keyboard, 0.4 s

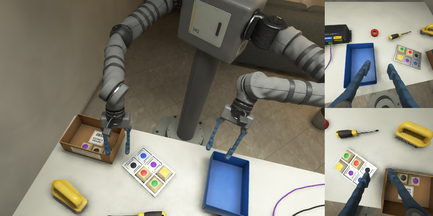R -122 743 379, 0 94 -33, -100 -2 -4, 58. L 247 659 344, -27 84 -47, -86 0 50, 54. Camera 853, 5 78 62, 100 -7 0

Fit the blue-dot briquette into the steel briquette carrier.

R> a54 r3 w16 i3 e13 j1
